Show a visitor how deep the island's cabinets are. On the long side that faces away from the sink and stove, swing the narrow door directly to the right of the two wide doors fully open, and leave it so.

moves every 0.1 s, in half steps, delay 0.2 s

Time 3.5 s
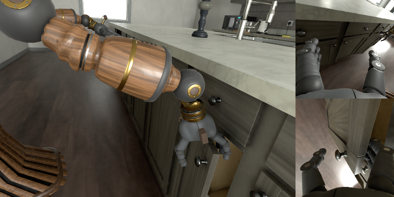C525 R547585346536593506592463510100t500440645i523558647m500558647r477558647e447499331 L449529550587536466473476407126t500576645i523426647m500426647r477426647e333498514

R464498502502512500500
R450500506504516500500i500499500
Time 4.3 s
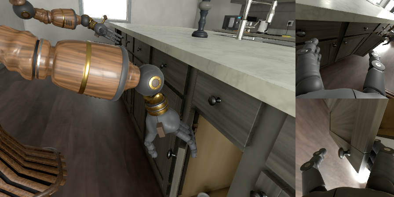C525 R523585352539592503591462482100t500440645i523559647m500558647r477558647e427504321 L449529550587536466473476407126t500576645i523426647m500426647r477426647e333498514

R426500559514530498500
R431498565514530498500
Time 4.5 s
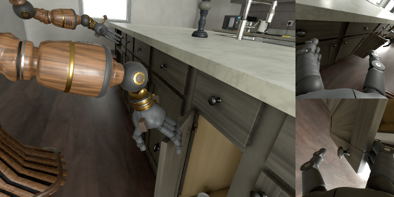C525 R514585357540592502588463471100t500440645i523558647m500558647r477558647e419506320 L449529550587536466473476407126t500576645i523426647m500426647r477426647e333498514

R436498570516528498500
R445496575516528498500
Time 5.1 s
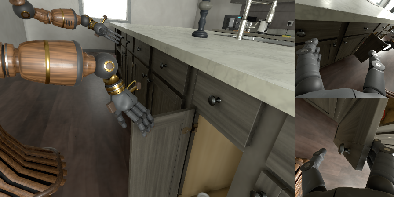C525 R496584378542590504573468440100t500440645i523558646m500558647r477558647e399513333 L449529550587536466473476407126t500576645i523426647m500426647r477426647e333498514

R481494573516522502500
R487494558514516502500
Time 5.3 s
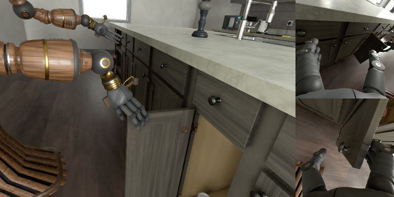C525 R491583390543590507565475428100t500440645i523558646m500558647r477558647e394515341 L449529550587536466473476407126t500576645i523426647m500426647r477426647e333498514

R493496545510514501500
R496498535508510501500
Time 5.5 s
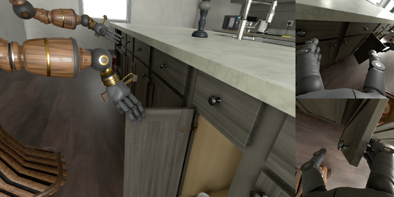C525 R489582398543590509559479422100t500440645i523558647m500558647r477558647e391516349 L448529550587536466473476407126t500576645i523426647m500426647r477426647e333498514

R499496526506506501500
R500496516504504500500
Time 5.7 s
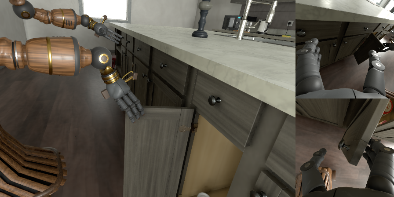C525 R489582401543590510556481419100t500440645i523558647m500558647r477558647e390516353 L449529550587536466473476407126t500576645i523426647m500426647r477426647e333498514

R499498510504504500500
R501498506
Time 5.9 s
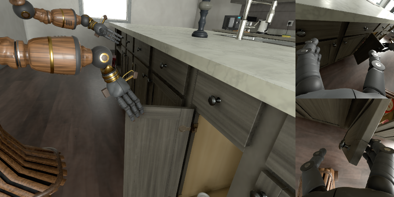C525 R489582405543590511554484417100t500440645i523560646m500558647r477558647e390516356 L449529550587536466473476407126t500576645i523426647m500426647r477426647e333498514

Ri500496501
Ri500495501
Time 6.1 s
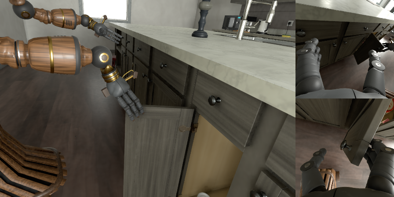C525 R488582405544589511552485416100t500440645i523561646m500558647r477558647e390516357 L449529550587536466473476407126t500576645i523426647m500426647r477426647e333498514

Ri500494501
Rt500498500i500495501m500502500r500502500
R500498498t500490500i500503502m500510500r500510500
R501498492t500486501i500506503m500511501r500511501
R500492486i500507502
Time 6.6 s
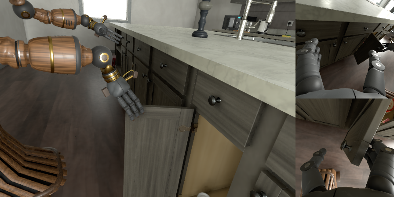C525 R488582405543589511552485416100t500440645i523562646m500558647r477558647e390516357 L449529550587536466473476407126t500576645i523426647m500426647r477426647e333498514

R500484484t500494500i500509499m500508499r500508499
R500472486t500496499m500505499r500505499
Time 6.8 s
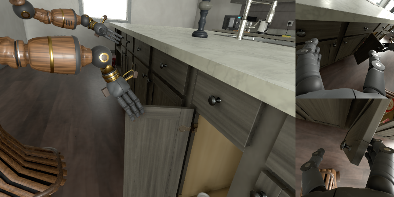C525 R489582405544589511552485416116t500432645i523565648m500566647r477566647e390516356 L449529550587536466473476407126t500576645i523426647m500426647r477426647e333498514

R499456488
R495440489
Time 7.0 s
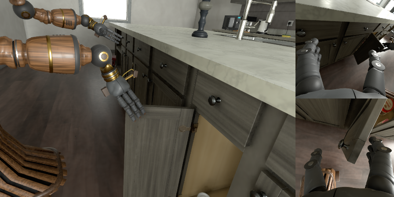C525 R489580404544589511552485416125t500427646i523569648m500570648r477570648e390516354 L449529550587536466473476407126t500576645i523426647m500426647r477426647e333498514

R489426491
R481422492
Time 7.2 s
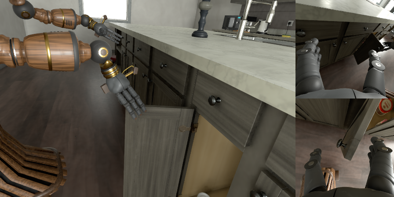C525 R489575402544589512553485416126t500425645i523574647m500574647r477574647e389516352 L449529550587536466473476407126t500576645i523426647m500426647r477426647e333498514

R471424493
R467434492
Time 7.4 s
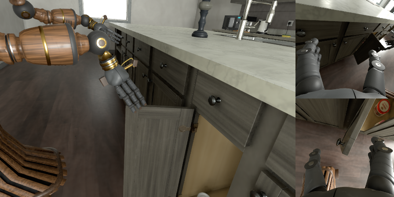C525 R487567401544589511552485416126t500424645i523574647m500574647r477574647e388515351 L449529550587536466473476407126t500576645i523426647m500426647r477426647e333498514

R465446490
R471462491
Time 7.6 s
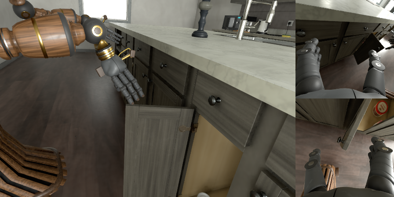C525 R484559400544589512553485416126t500424645i523574647m500574647r477574647e385515351 L449529550587536466473476407126t500576645i523426647m500426647r477426647e333498514

R479478494
R490490497
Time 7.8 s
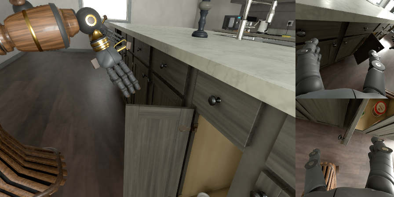C525 R480553399544589511552485416126t500424645i523574647m500574647r477574647e381514351 L449529550587536466473476407126t500576645i523426647m500426647r477426647e333498514

hold
hold
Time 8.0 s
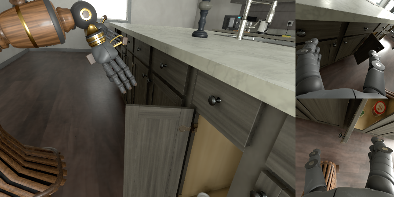C525 R478550398544589511553485416126t500424645i523574647m500574647r477574647e378514351 L448529550587536466473476407126t500576645i523426647m500426647r477426647e333498514

R500500500
hold
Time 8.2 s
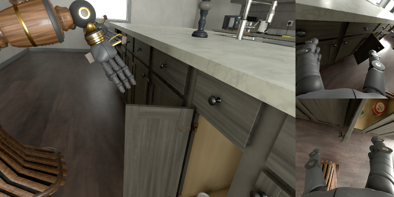C525 R478550398544589511553485416126t500424645i523574647m500574647r477574647e378514352 L449529550587536466473476407126t500576645i523426647m500426647r477426647e333498514

hold
hold
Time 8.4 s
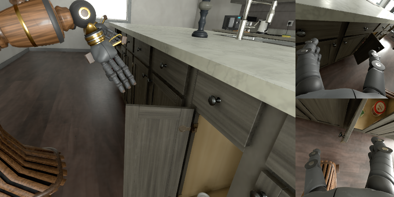C525 R478550398544589511553485416126t500424645i523574647m500574647r477574647e378514352 L449529550587536466473476407126t500576645i523426647m500426647r477426647e333498514

hold
hold
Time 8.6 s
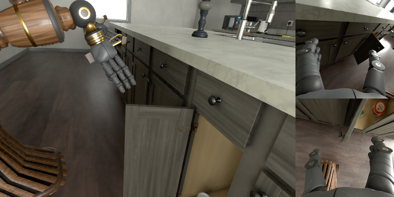C525 R478550398544589511553485416126t500424645i523574647m500574647r477574647e378514352 L449529550587536466473476407126t500576645i523426647m500426647r477426647e333498514

hold
hold
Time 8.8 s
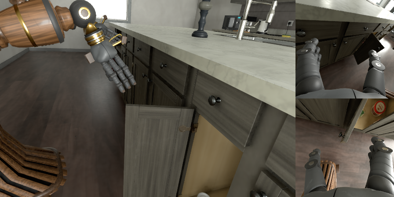C525 R478550398544589511553485416126t500424645i523574647m500574647r477574647e378514352 L449529550587536466473476407126t500576645i523426647m500426647r477426647e333498514

done
